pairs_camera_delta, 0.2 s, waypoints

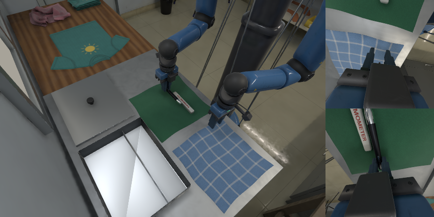R 16 -104 928, -3 58 81, -81 47 -36, 15. L 218 58 792, -8 62 78, 81 -42 41, 32. Base. Camera 729, 2 -58 -81

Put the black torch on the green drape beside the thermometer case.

R: position x=+5 y=+11 z=+15 rotation rx=-0.2 ry=+0.2 rz=-0.1 grip=-15 | L: position x=+0 y=+0 z=+0 | base forward=+0 left=+0 turn_left=+0.0
